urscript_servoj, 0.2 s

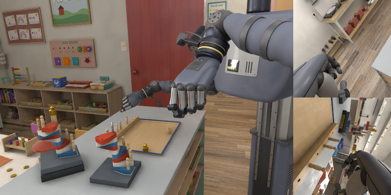R joints -41 20 60 99 92 -41 -124, 245 -672 129, 45 -71 -54, 85 53 0, 26, tips 18 20 116, 17 78 120, 6 44 88, -10 40 66, -22 39 59. L joints 84 38 -73 131 57 -108 92, 453 115 353, 0 0 -100, -98 -18 0, 9, tips 18 -30 106, 18 -64 107, 7 -44 74, -10 -40 66, -22 -39 59. Torso joints 795. Base. Camera 782 494 541, -49 -83 -26, -85 52 -5
servoj([-0.7071, 0.3467, 1.0483, 1.7285, 1.6012, -0.7176, -2.1697]) # right
rq_move(185) # right
set_thumb([0.018, 0.020, 0.116]) # right
set_index([0.017, 0.078, 0.120]) # right
set_middle([0.006, 0.044, 0.088]) # right
set_ring([-0.010, 0.040, 0.066]) # right
set_little([-0.022, 0.039, 0.059]) # right
servoj([1.4718, 0.6624, -1.2688, 2.2802, 1.0025, -1.8913, 1.6135]) # left
rq_move(231) # left
set_thumb([0.018, -0.030, 0.106]) # left
set_index([0.018, -0.064, 0.107]) # left
set_middle([0.007, -0.044, 0.074]) # left
set_ring([-0.010, -0.040, 0.066]) # left
set_little([-0.022, -0.039, 0.059]) # left
set_torso([0.795])
set_base([0.000, 0.000, 0.0000])

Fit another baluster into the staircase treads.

rq_move(10) # right
set_thumb([0.016, -0.011, 0.123]) # right
set_index([0.023, 0.105, 0.125]) # right
set_middle([0.007, 0.103, 0.125]) # right
set_little([-0.021, 0.040, 0.059]) # right
rq_move(230) # left
set_thumb([0.018, -0.029, 0.106]) # left
set_little([-0.021, -0.040, 0.059]) # left
set_base([0.000, 0.000, 0.0005])
